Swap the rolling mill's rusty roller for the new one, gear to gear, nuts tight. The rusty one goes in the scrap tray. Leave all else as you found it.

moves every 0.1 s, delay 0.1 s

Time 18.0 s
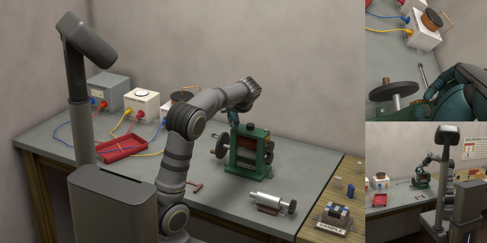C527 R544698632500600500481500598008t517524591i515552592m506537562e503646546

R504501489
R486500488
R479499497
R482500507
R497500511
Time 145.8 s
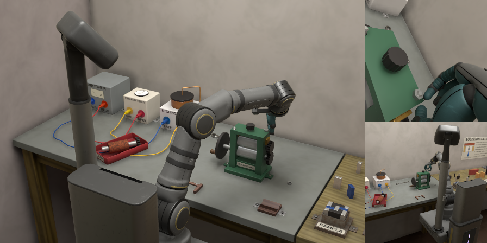C527 R574698625500600500507500600005t515527591i515552592m505537562e510651556

R499500504
R497500506500501500500
R493501507
R491502505
R492501502500501500500
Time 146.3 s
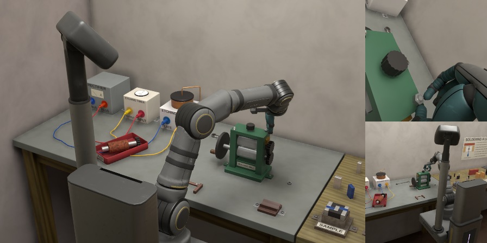C527 R573698626500600500508500600005t515527591i515552592m505537562e509651556

hold
hold
R500500500t500499500i500497500
Ri501495500
hold
Rt500505498i500496497
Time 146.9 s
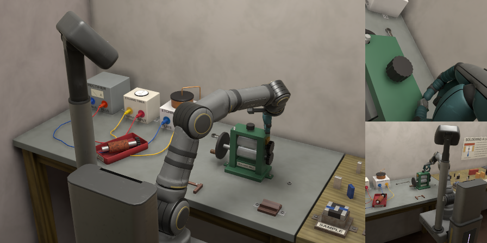C527 R571698626500600500509500600004t515527590i515551592m505537562e508650555

Rt501514493i502488492m500500498
Rt503521488i504482486m500500497
Rt503522486i505480484
R501500500500502500500t503523486i505479484m500500497
R501500500500504500500
R501500500500510500500m500500497
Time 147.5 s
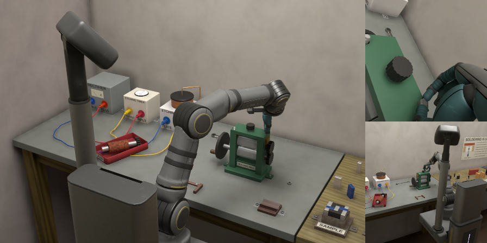C527 R571698626500600500510500600002t515528590i515549592m505537558e508650555

R501501500500515500500t503522485i505478483
R501501499500524500500
R501501499500530500500m500500498
R501501499500525500500
hold
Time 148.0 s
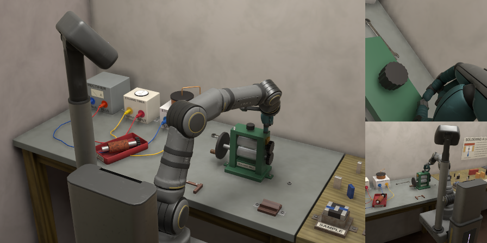C527 R571698626500600500537500593002t514528591i516549592m505537555e504648553

Rm500501498
hold
hold
R501501499500522501500
R501501498499544501500
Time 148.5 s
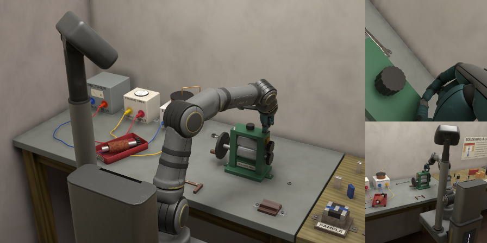C527 R571698626500600500544500590002t514529591i516549592m505538553e502648552

R500501498499563501500
R500501498500569500500e477505522
R500501498500563499500
R499501498500553498500
R500501498500535499500
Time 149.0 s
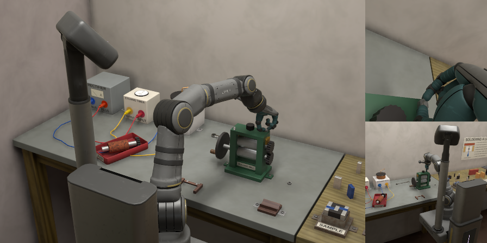C527 R571698626499600500596501530002t513529591i516549592m505538553e495648557

hold
Rt507522484
R500501497
hold
hold
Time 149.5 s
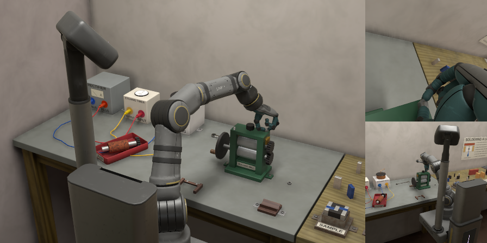C527 R571698626500600501600500508003t512529591i516550593m505538553e493651563

R500501497499512500500
R500501497499522500500
R499501498499522500500
hold
hold
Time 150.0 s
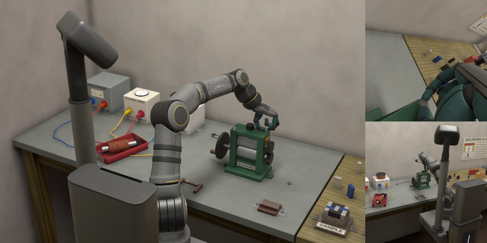C527 R571698626501600500599499490003t511529591i516550593m505538553e492653567

R500501497500502501500
hold
hold
R500500497t505513493i502488493
R500499497500498501500t500501500i500499500
R500499497500481501500t500499500i500501500
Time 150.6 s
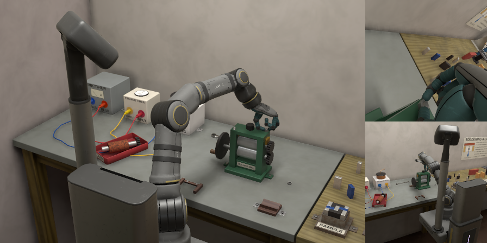C527 R571698626500600500599500487003t511528591i515550593m505538553e492654568

R500500498500461501500t500498500i500502500
R500501499500445500500t500497500i500503500
R501501500500438500500t500497500i500503500
R501500501500436500500t502497500i500504499m500499503
R501500501500436500500t503498500i499503499m500499506
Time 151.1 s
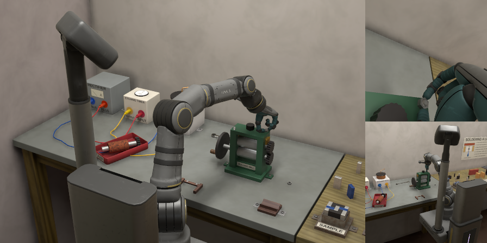C527 R571698626499600500589501545008t511525591i516553592m505538553e495648556

R502499501501436500500t503499500m500499506
R502499501502439500500t502500500i499500500m500500505
R502499501502455500500m500500504
R501499501502474500500i500499500
hold
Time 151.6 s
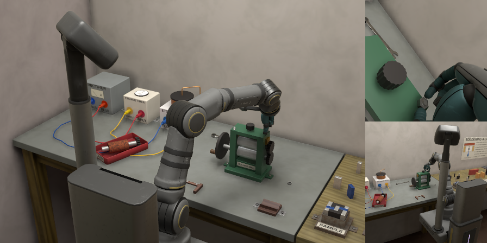C527 R571698626500600499531501595009t514524591i514555592m505536561e504648553

Rt500502500i500497500
Rt501505500i501495500
Ri501495500
Rt500503500i500495500
Rt500497499i500499499
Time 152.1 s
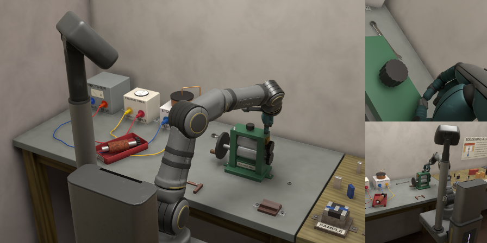C527 R571698626500600500526500597004t515527591i515551592m505536562e505649553

Rt501506496i502492495m500500499
Rt502515491i504484489m500500497
Rt503521487i505480485
R500500500i504480485m500500497
Rt503522486i505478484m500500497
hold
Ri505478483m500500497
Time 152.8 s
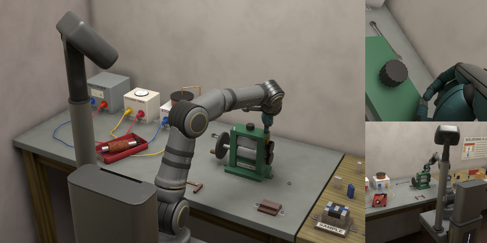C527 R571698626500600500526500597002t515528590i515549592m505537558e505649553

hold
hold
Rm500500498
hold
hold
Rm500501499
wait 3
R501501500500502500500
R501501500500507500500
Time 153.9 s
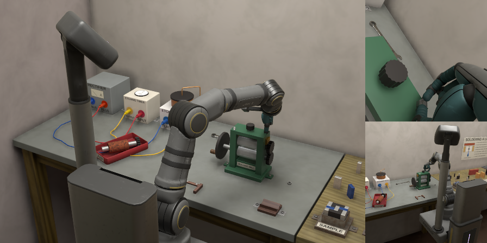C527 R571698626500600500526500597002t515528591i515549592m505538553e505649553

R500502499499522500500
R500502499499538500500
R500502498500551500500
R500502498500557500500
R501502497501558500500e480502512
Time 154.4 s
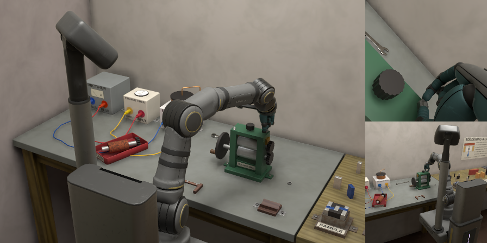C527 R571698626500600499550501587003t512529591i516550592m505538553e500647552

R501502497500558500500
R501502496500554499500t511522484
R501501495500547499500
R502501494500532499500
R502501493500518500500t510520486
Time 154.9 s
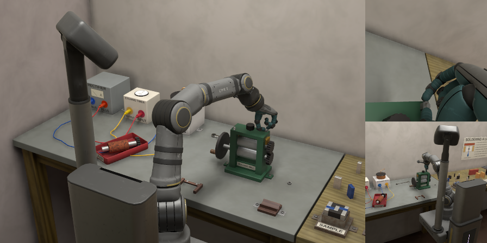C527 R570698627500600500598500522001t509530590i516549592m505538553e493650560

Rt507519487i504481484
Ri504483487
hold
Rt507521487i503486491
Rt507515492i502492494
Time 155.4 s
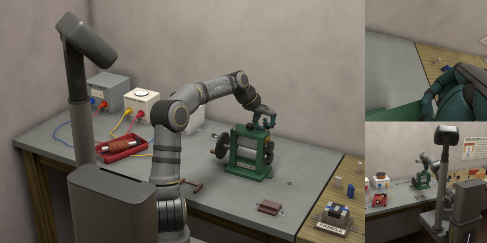C527 R570698627500600500600500507000t510533587i517538586m505538553e493651563

Rt505503500i499504502m500499503
Rt503490505i497517506m500500505
Rt502486505i496520507m500499505
Rt502485505i497518506
Rt503489504i497514505m500500502
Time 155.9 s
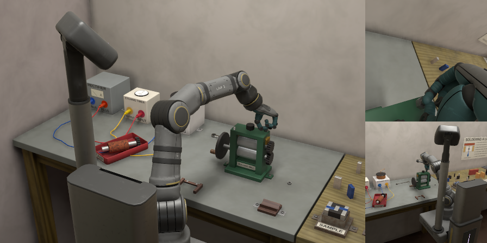C527 R571698626500600500600500507000t510534586i517543587m506537557e493651562

Rt503495502i499509503m500500502
Rt502498501i499503501m500500504
R501498500
R501494500i500499500
R501490500
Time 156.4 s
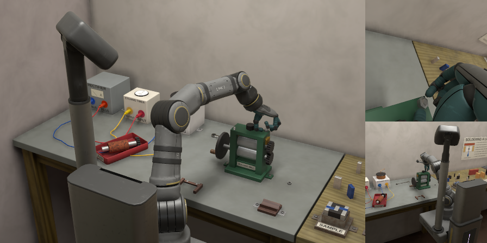C527 R571698626500600500600500507012t514523591i514558592m506536562e493651563

R501487500
R500488500
R500492500
R500496500
hold
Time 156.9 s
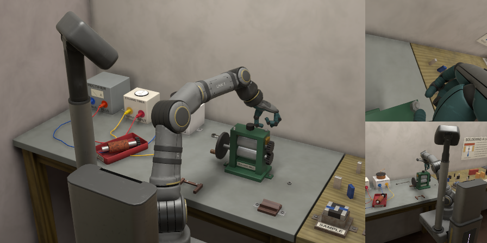C527 R571694626500600500600500506012t514522591i514557592m506536562e493651562

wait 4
R501500500
hold
hold
R501501500500492500500
R501501500500484500500
R502501500500477500500
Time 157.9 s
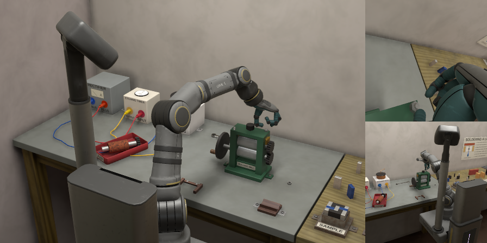C527 R571694626500600500600500508012t514522591i514557592m506536562e493651562

R502500500500475500500
R501500500500475500500
R501500500500475500500
R501501500500475500500
R501501500501475500500
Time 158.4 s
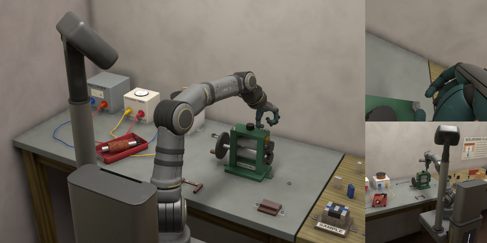C527 R571694626500600499590500543012t514522591i514557592m506536562e495648555

R501501500501475500500
R501500500501475500500
R501501500500474500500
R501501501500474500500
R501501501500474500500
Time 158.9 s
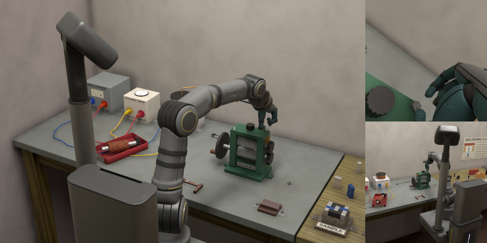C527 R571695626500600500569500572012t514522591i514557592m506536562e498647551

R501501501500475500500
R501502500500475500500
R501502500500475500500
R501504500500477500500
R501505501500480500500
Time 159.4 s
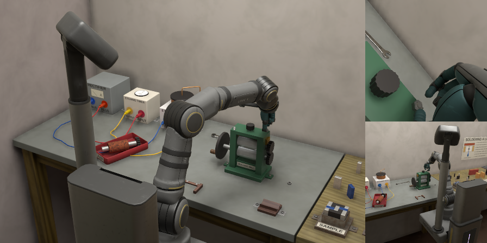C527 R571696626500600500540500592012t514522591i514557592m506536562e502648552

R501508501500486500500
R501508500
R500507500
hold
hold
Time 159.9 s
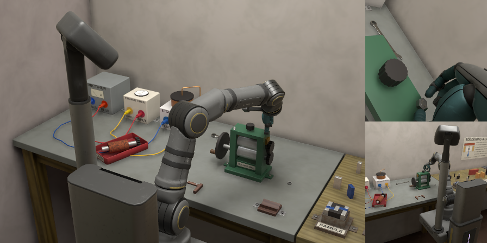C527 R572698626500600500525500597012t514522591i514557592m506536562e505649554

Rt501503500i501497500
Rt501505500i501495500
Ri501495500
Ri500495500
Ri500495500
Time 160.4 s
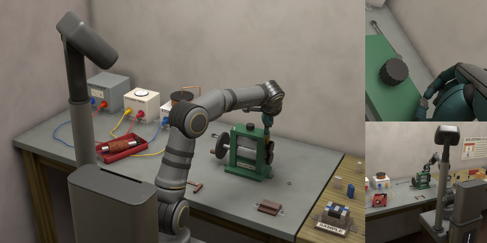C527 R572699626500600500525500597006t515526591i515553592m506536562e505649554

Rt500497499i500499499
Rt501506496i502491495m500500498
Rt502515491i504484489m500500497
Rt502521488i505479484
R500499499m500500497
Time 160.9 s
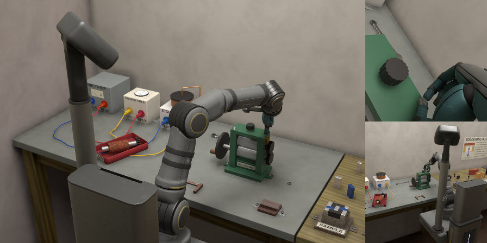C527 R572699626500600500526500597003t515527589i515550592m506536560e505649554

Rt503521487i506478483
Rm500500497
hold
Ri506477482m500500497
hold
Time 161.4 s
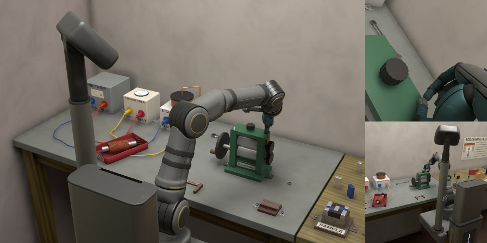C527 R572699626500600500526500597003t515528590i515550592m506537556e505649554

hold
Rm500501498
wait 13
R500500500500502500500
R500501500500507500500
R500501499500522500500
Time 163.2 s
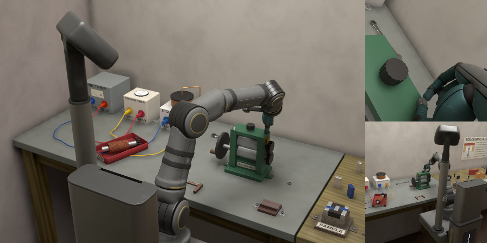C527 R572698626500600500526500597003t515528590i515550593m506538553e505649554

R500501499500539501500
R500501499500551501500
R500501499500557500500
R499501499500558500500
R499501500500558499500e480506523
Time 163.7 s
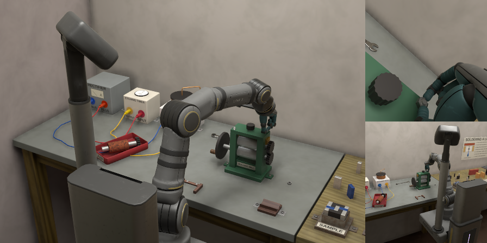C527 R572698626499600500568501573003t512528590i515549592m506538553e499647552

R499501501500553499500
R499500501500546499500
R499500501500531499500
R499500502500517499500t509521486i505480484
hold
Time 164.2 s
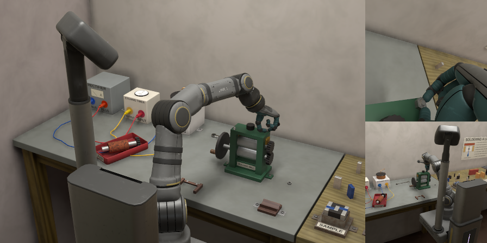C527 R572698625499600500599501512002t510528590i515547591m506538553e493651561

hold
hold
R499501503t507517489i503485489
Rt503506497i501494497
Rt500499500i500501500
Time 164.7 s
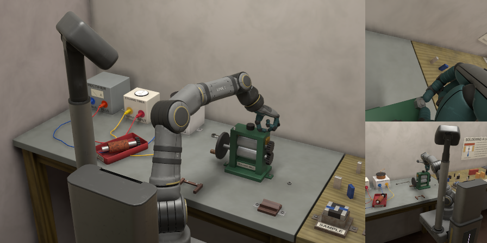C527 R572698625500600500600500507001t510529590i516547592m506538553e493651563

Rt500498500
Rt500497500i500502500
Rt501497500i500502500
Rt501494501i499506500m500500501
R500500500t503496500i499508499m500499505
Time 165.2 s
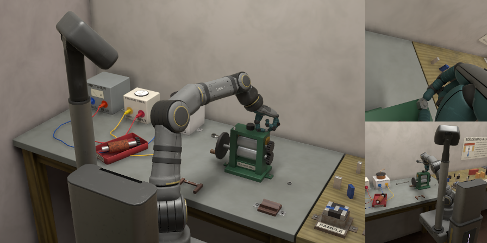C527 R571699626500600500600500507005t509526590i515550592m506538553e492651563

Rt503498500i498508500m500499506
Rt503500500i499504500m500499506
R501498500t502500500i500500501m500500504
R501492500i500498500m500500503
R502484499500499500500t501500500
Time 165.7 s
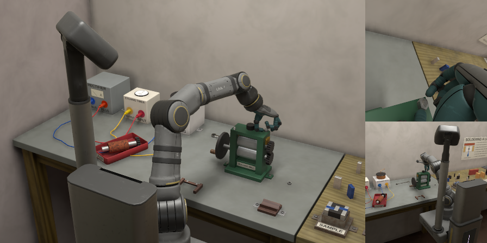C527 R571698626500600500600500507012t513522590i514558592m506536561e492651563

R507480493500493500500
R514479486500485500500
R521486480500479500500
R524494477500476500500
R523506478500476500500
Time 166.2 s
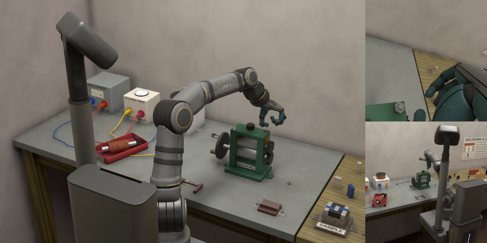C527 R575692621500600500597500522012t514522590i514557591m506536562e495649559

R521517480500476500500
R518526484500476500500
R516531486500475500500
R513533488500475500500
R512534488500475500500
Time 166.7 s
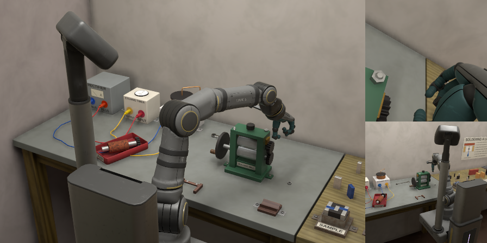C527 R583700614500600500584500554012t514522590i514557591m506536562e499647552

R511534489500476500500
R511535490500476500500
R510535491500476500500
R509536491500475500500
R509535492501475500500
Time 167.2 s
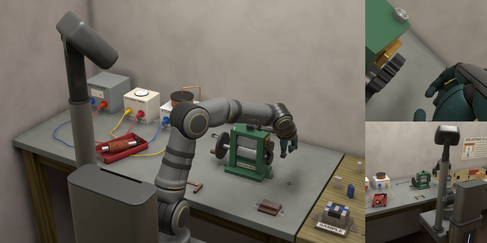C527 R587714610500600500561500579012t514522590i514557591m506536562e506649552

R508535493501475500500
R507536494500476500500
R506536495500476500500
R504534496500478500500
R503528497501481500500
